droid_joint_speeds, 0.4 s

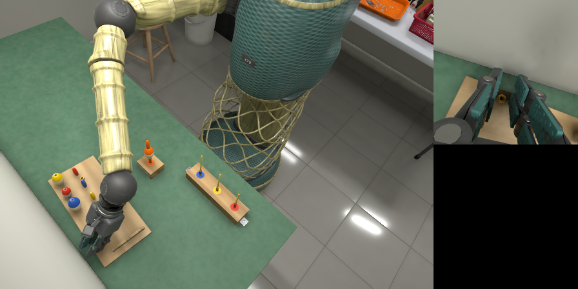R joints 101 6 61 68 -102 -54 72, 996 106 842, 54 0 -84, 0 -100 0, 22. Torso joints 570. Base. Camera 1005 439 1735, -48 -30 -82, -67 73 13

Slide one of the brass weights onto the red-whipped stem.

[-0.01, -0.01, -0.01, -0.01, -0.01, 0.01, 0.01, 0.80, 0.000, 0.000, 0.000, 0.000]
